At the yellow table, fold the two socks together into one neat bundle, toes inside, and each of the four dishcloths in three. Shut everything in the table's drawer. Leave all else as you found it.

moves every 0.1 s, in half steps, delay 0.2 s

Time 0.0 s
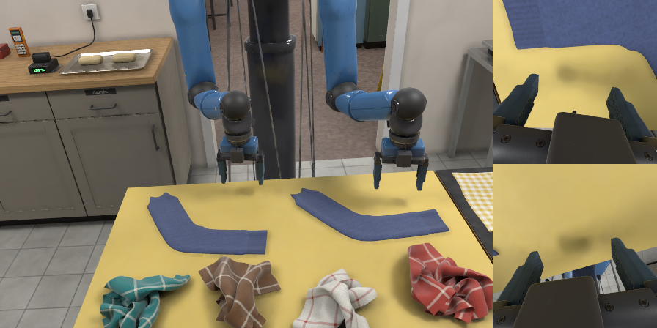C533 R482677498500600500401500517094e453640569 L582673476500600499401500517094e559640549

hold
B500500506
B500500521
B500500537
B500500546
B500500545
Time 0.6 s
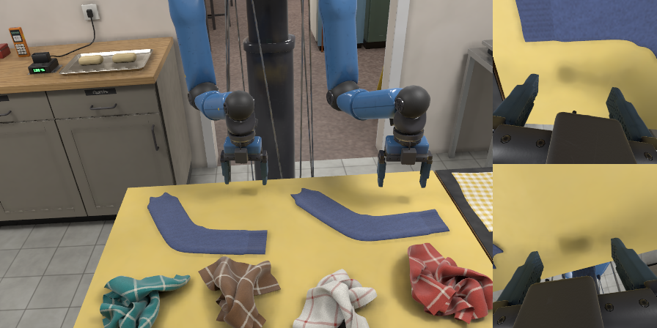C533 R488677497500600500401500511094e455640566 L589673481500600499401501511094e562640552

B500500535
B500500517
hold
hold
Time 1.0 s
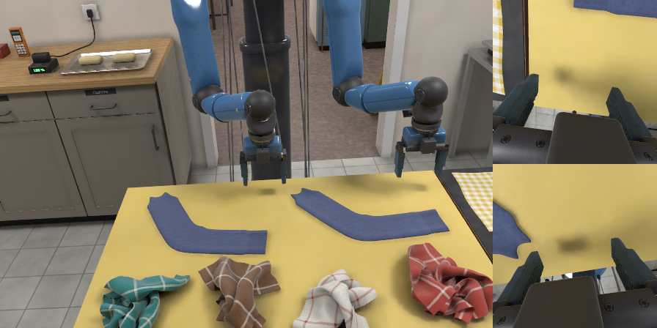C533 R498677496500600500400500501094e458640562 L600673491500600499400500501094e565640558

hold
hold
hold
E493499
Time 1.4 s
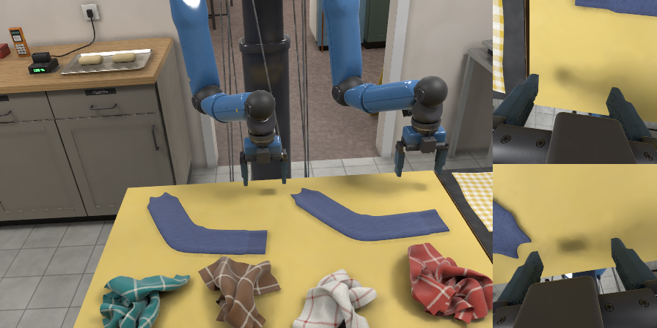C533 R498677496500600500400500501094e458640561 L600673490500600499400500501094e566640558

E470497
E438495
E409492
E394491
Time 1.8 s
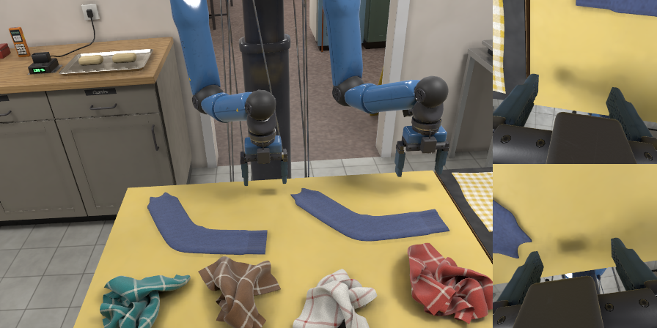C533 R498677496500600500400500501094e458640561 L600673490500600499400500501094e566640558

E399491
E424493
hold
hold
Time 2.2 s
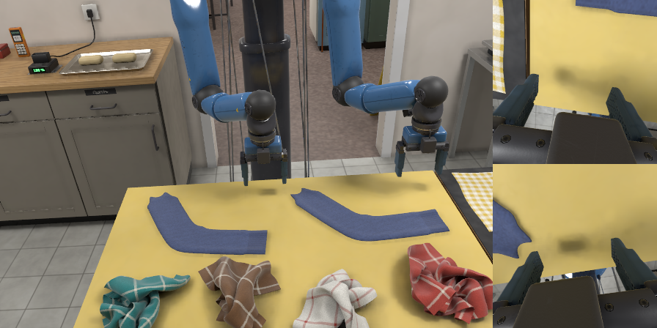C533 R498677496500600500400500501094e458640561 L600673490500600499400500501094e566640558

hold
hold
hold
hold
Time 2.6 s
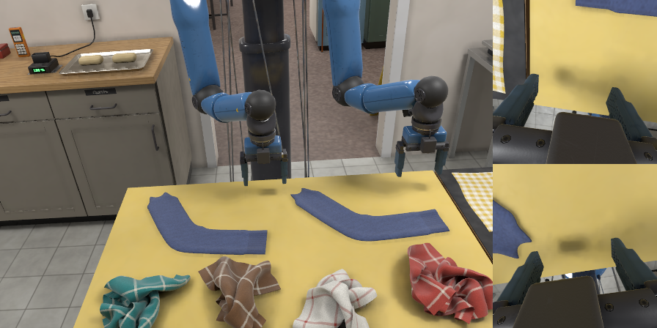C533 R498677496500600500400500501094e458640561 L600673490500600499400500501094e566640558

hold
R508502498500506500496 L500502492500500500496
R516502496500514500489 L498504480500498500489
R522504494500522500500 L498506470
R528506494500526500481 L498508464500498500481
R532506492500528500500 L498510462
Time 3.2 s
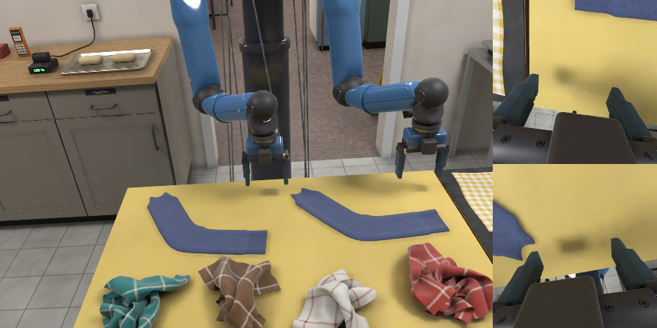C533 R499677495500600500400500506094e459640560 L600674488500600499400500500094e566640557

R532504492500528500493 L498510462500498500493
R530504494500528500500 L498510462
R530504492500528498493 L498508462500498500493
R530506492500528498500 L498508462
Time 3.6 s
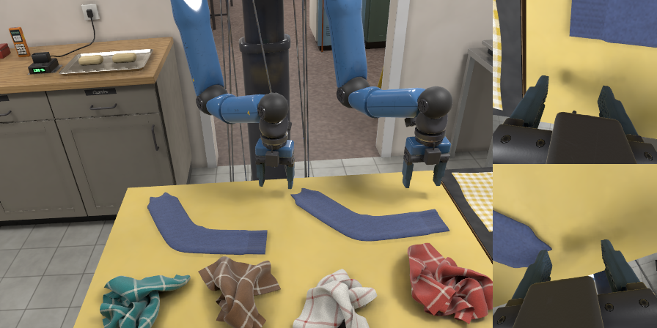C533 R506678494499600500404499527068e462639557 L599676480500600500400500499068e568638551

R532506492500528500493 L498508462500496500493
R530506494500528500500 L498508462
R530504494500528500492 L498510462498498500493
R530504492500528500500 L498510462498498500500
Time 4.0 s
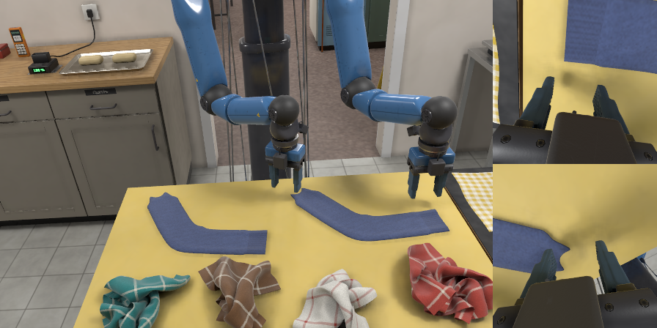C533 R514680492500600500413499550054e466638553 L599678470500600500400500496054e570636542

R532506492498528498493 L498508462500498500492
R532506492498528498500 L498508462500498500500
R528504494500526500497 L498508464500498500497
R524502494500522500500 L498506470
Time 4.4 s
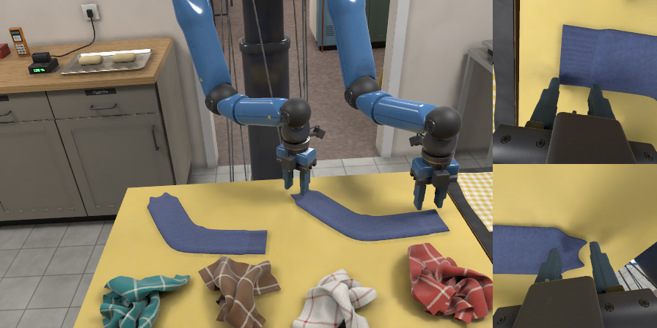C533 R521681490500600500426500567039e470636550 L598681462500600500400500495039e572633535

R516502496500516500500 L498504480500498500500
R508500498
hold
L500498500498500500500
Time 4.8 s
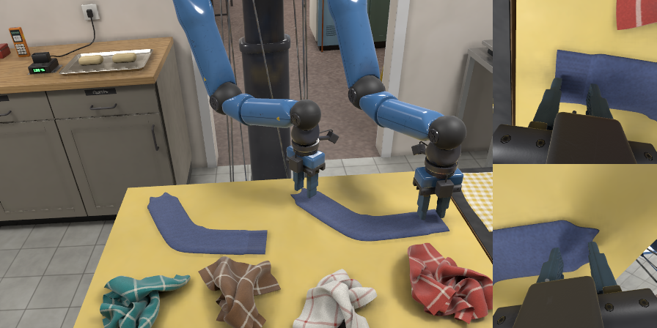C533 R525682489500600500437500578036e473635548 L598682456500600501400500493036e572631531

R498500502
L500500500
R500506500 L500506500
R500512500 L500512500
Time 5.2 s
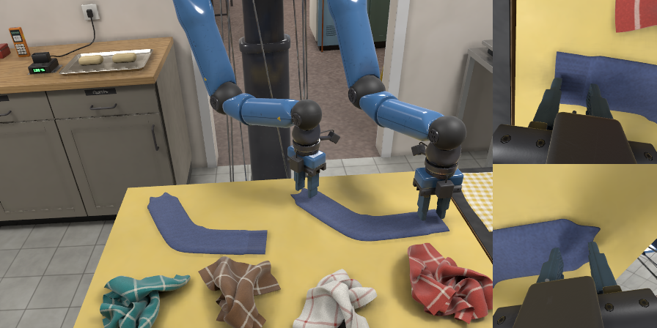C533 R525682489500600500437500578036e473635548 L598682456500600500400500493036e572631532

R500514500 L500514502
R500512500 L500514502
R500512500 L500512500
R500512500 L500512500
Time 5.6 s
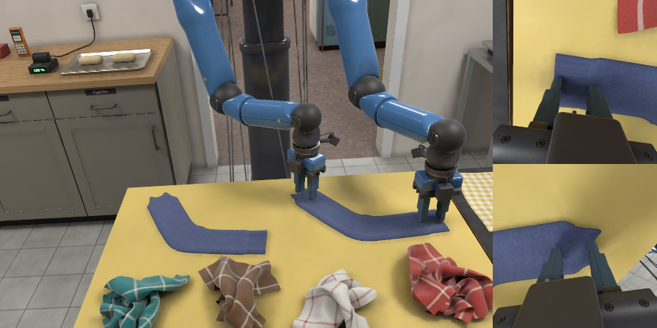C533 R525685489500600500437500578036e473635548 L598685456500600500400500493036e572631532

R500508500
hold
hold
R502504498500500500493 L496506500502500502493
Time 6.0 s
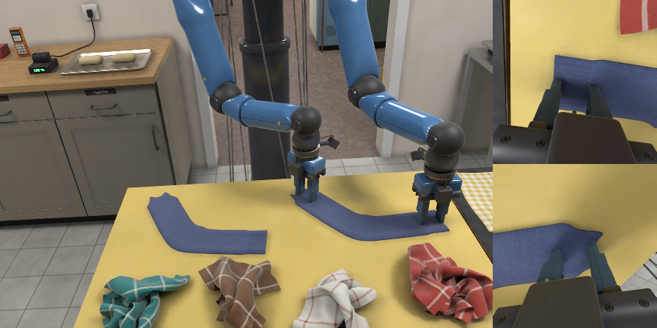C533 R525686489500600500437500578036e473635548 L598686456500600499400500493036e572631532

R504504496500500500490 L492506500500500500490
R506504494 L490506500500500500500
R506504492502500500490 L490504500500500502490
R504504494502500500490 L492504500502500502490
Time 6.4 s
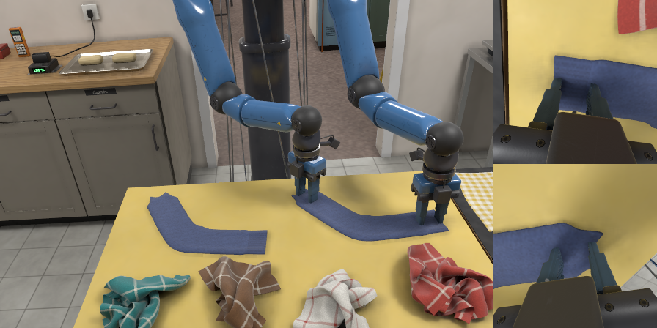C533 R526686488500600499437501578036e473635548 L597686456501600499400501493036e572631532

R504502494500500500490 L492504500502500500490
L492504500
R502502496500500500495 L494504500500500500495
R502502496 L494504500
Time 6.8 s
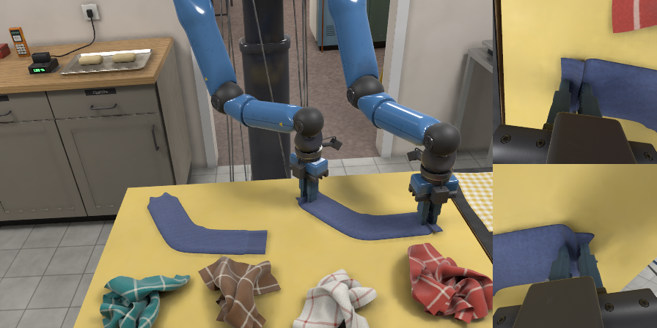C533 R527686487500600500437501578016e474634547 L595686456500600500400500493016e571631532

R502502496
hold
hold
R502502500500500500497 L498504500500500502497
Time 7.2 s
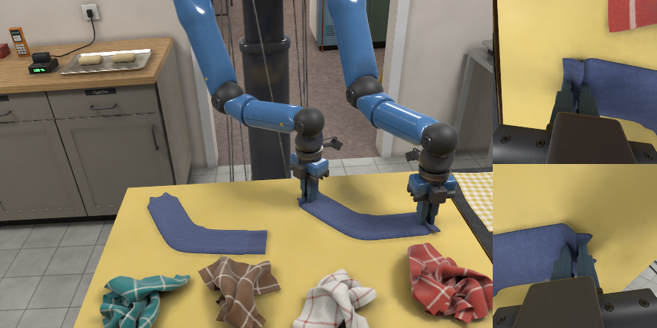C533 R527686486500600500437501578011e474634546 L595686456501600500400501493011e571631532

L498504500500500502497
R500504498500500502503
R500504498502500502497 L498504502500502500497
R500502500502500500500
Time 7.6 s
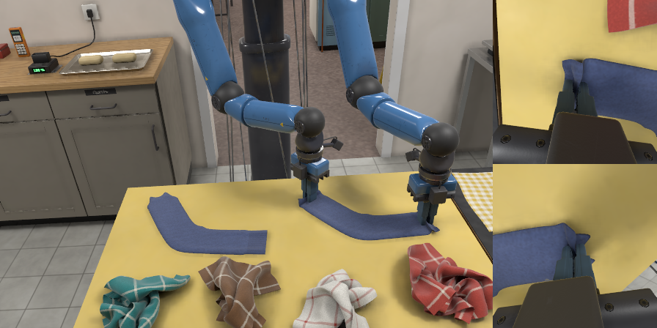C533 R527686486500600499437501578006e474634546 L595686456500600500400500493008e571631532

hold
R500504500500500500497
hold
R500502500500500500503 L500504500500500500490
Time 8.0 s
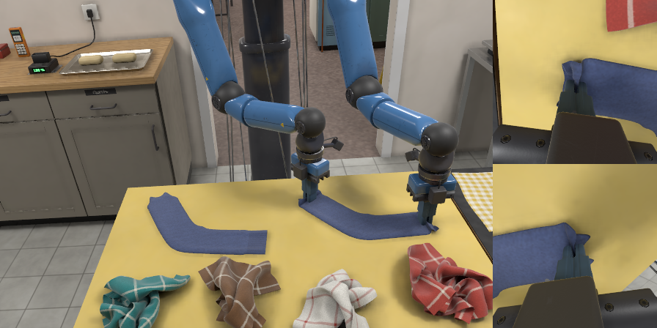C533 R527686486500600500437500578004e475634546 L594686456500600500400500494004e571631532

R500504500500500500495
hold
hold
hold
hold
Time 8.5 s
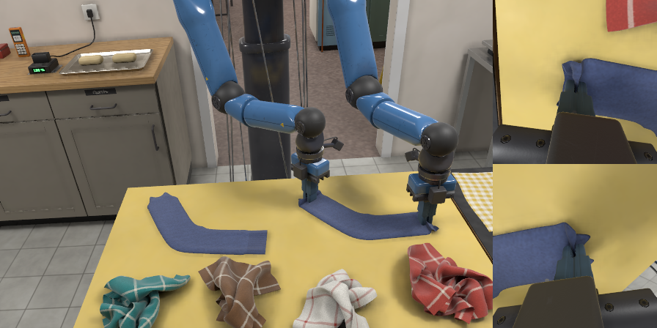C533 R527686486500600500437500578004e475634546 L594686456500600499400500494004e571631532

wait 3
R498486502500500500500 L498488500
R498468502498500498500 L498470500
R496452502496500496500 L496454500
R490444502494500496500 L492444500
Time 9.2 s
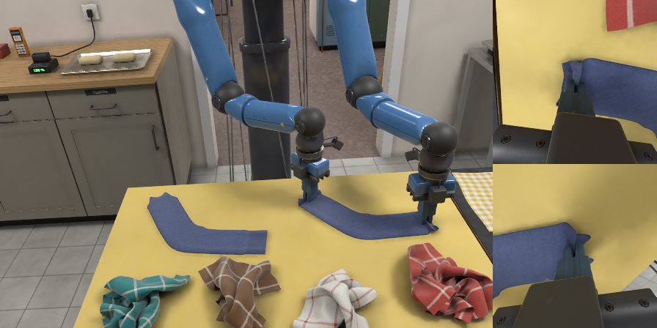C533 R527685486500600500437501578004e474634546 L594685456500600499400500494004e571631532

R486446502494500496500 L488444500
R484454502494500496500 L484452500
R478460500494500494500 L478460498
R470464500494502494500 L470464496
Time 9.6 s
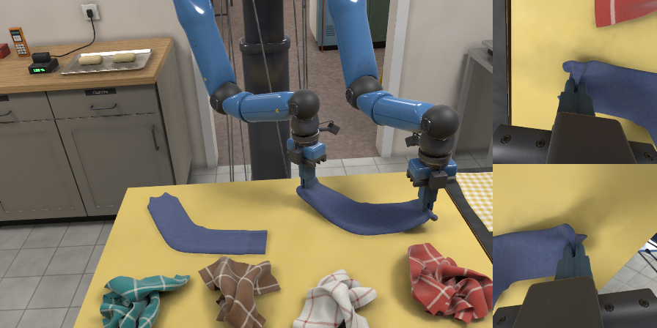C533 R525672486504600495437507578004e472635548 L592672456500600499400500494004e570631531

R458468500492502496500 L460466496498502500500
R450470500492502496500 L448468494494504500500
R440474502492504494500 L440474494494504500500
R438478500492504494500 L438480494494504502500
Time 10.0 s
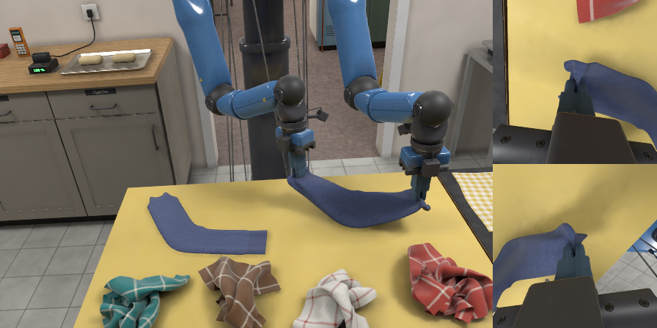C533 R519665486508599490438513578004e468637551 L586665455500600499400500494004e568631530

R448486500494504496500 L446486494494504502500
R462494500496504498500 L462492496
R480498500496502500500 L482498498498502500500
hold
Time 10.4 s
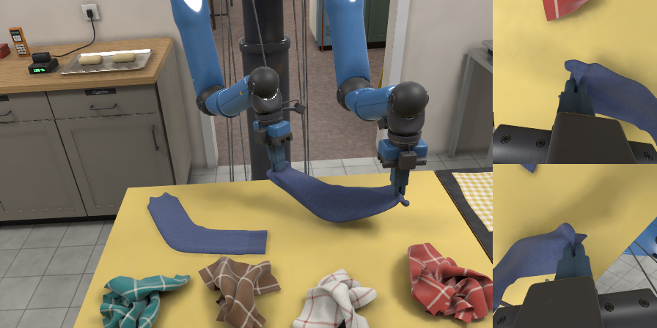C533 R506661487512598484441520578004e461639556 L573661454500600494400500497004e564632531

hold
hold
hold
hold
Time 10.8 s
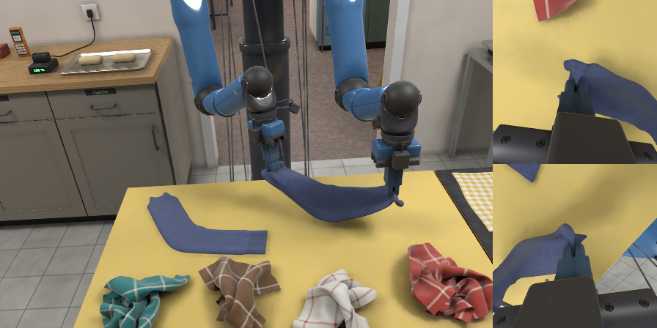C533 R504660487512598482442521579004e460640558 L571660454500600493400500498004e563632532

hold
R484496498498502500500 L482496496
R466492498496502500500 L462492490498502500500
R448488496494504500500 L440488486494506502500
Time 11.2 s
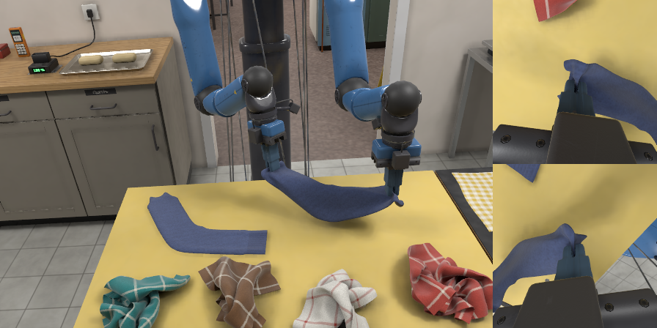C533 R504660487512598483442521579004e460640558 L571660454500600493400500498004e563632531

R436486494494504502500 L426486484494506502500
R430488494494504502500 L424486484494506502500
R430488494494506502500 L424488484494506502500
R432490492494506504500 L424490482494506502500
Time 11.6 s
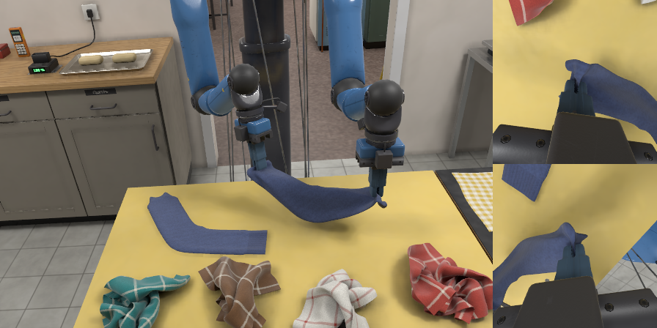C533 R493658486511597479444524579004e457640561 L559658451499599490400499501004e559631530

R432492492496504504500 L424490482496504504500
R432494492496504504500 L424492482496504504500
R428496492496506504500 L422496482496506502500
R424498490498506504500 L418498482
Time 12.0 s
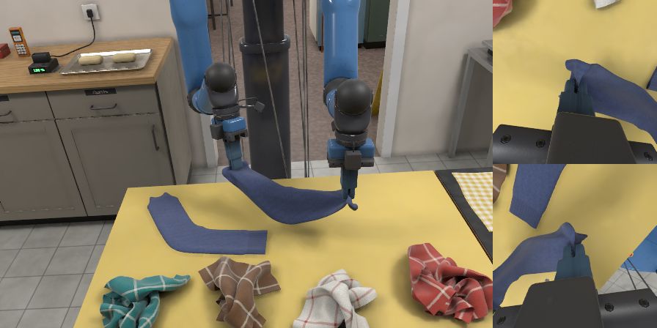C533 R478656484509596475446526580004e453641564 L542656447497599486400497505004e553630528

R420498488500504504500 L412500482498504502500
R414500488500504504500 L406500478498504504500
R410500486500506506500 L402500478498504504500
R406500486502506506500 L400498476498506504500
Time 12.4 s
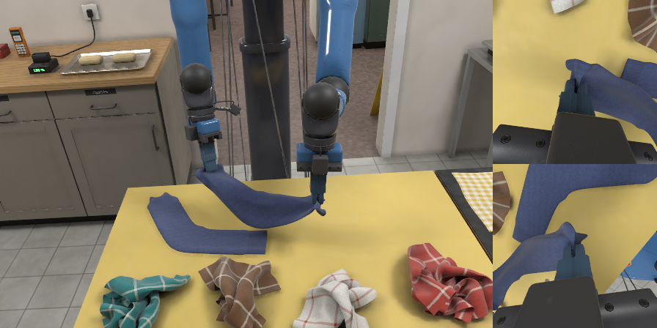C533 R458655482505596473448526582004e451641565 L521655443495599484400496508004e543625523

R404500486502506506500 L400498476498506504500
R408500486502506506500 L402498478496504504500
R412502486504506506500 L404500480
R418500486504504506500 L412500480498504502500
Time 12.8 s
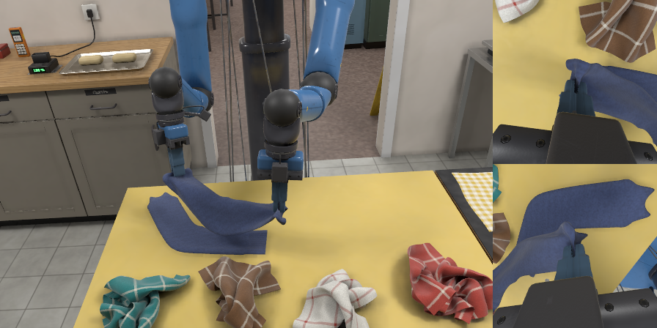C533 R440655479501597474451523584004e449641562 L501655438493598484401494512004e536620518

R426500488504504508500 L422500482
R440500490504504506500 L436500484498502504500
R452500492504504506500 L450500488498502504500
R468500496504502504500 L468500492
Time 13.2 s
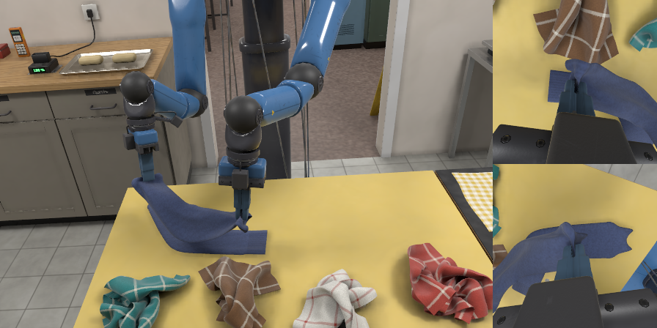C533 R422656476496597477453519586004e445640555 L481656434491598483401494514004e525611513

R482504498504502504500 L480502496
R492512500506502502500 L492512498
R500524500508500500500 L500524500
R502532502508500498500 L504532502
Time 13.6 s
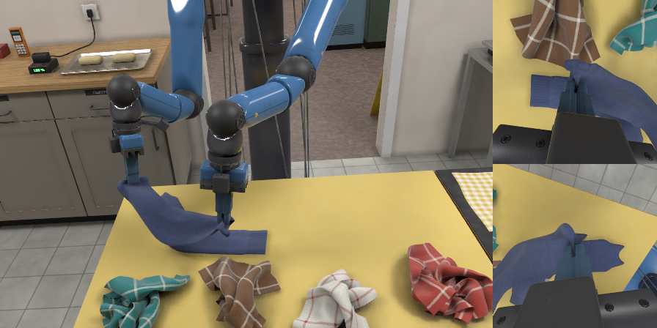C533 R413657475493598481454514588004e442638551 L473657432489598482401492515004e520605510

R502536502506500496500 L504536502
R504532504506500496500 L504534504
R506528508508500496500 L506528508
R510526514506500498500 L508524512502502498500
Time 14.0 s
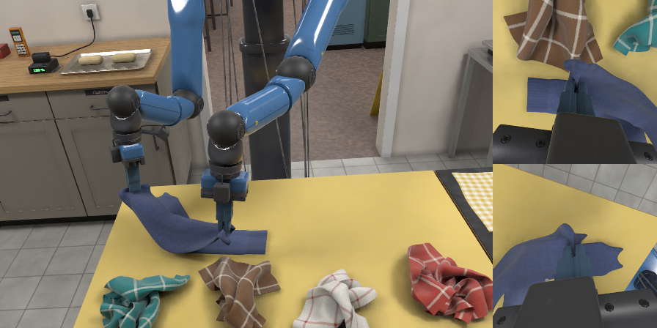C533 R414664475495599487454510588004e443639552 L473664432489598482401492515004e521607511

R512524518506500498500 L512524516
R514522518506500498500 L514524520504500498500
R514522520506502498500 L516524522504500498500
R514522520506502498500 L514520520504500498500
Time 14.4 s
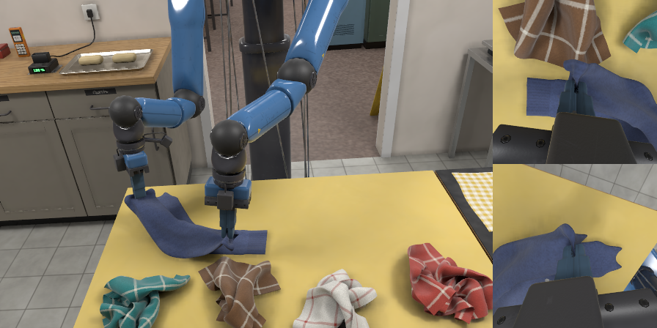C533 R416670478497600492454506589004e444639554 L475670435490598484401493515004e523610513

R514520518504500498500 L514520520506500498500
R514520518504500498500 L512520518506500498500
R512520518504500498500 L512520518504500496500
R512518518504500498500 L512518518504500496500
